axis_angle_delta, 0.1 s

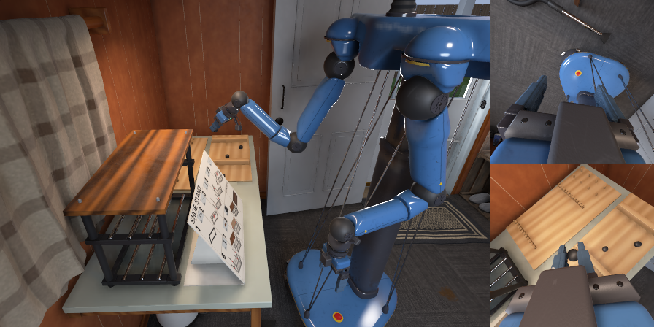R 554 -461 1023, 49 -48 -73, -70 -71 0, 23. L 232 231 713, 0 0 -100, 10 -100 0, 94. Base. Camera 651 804 1549, -17 -85 -50, -98 19 -1

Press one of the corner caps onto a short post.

right position: 1.8 3.0 2.0; rotation: 0.00 0.00 1.00 6.5; gripper: 0.0
left position: 0.0 0.0 0.0
base: 0.0 0.0 0.0
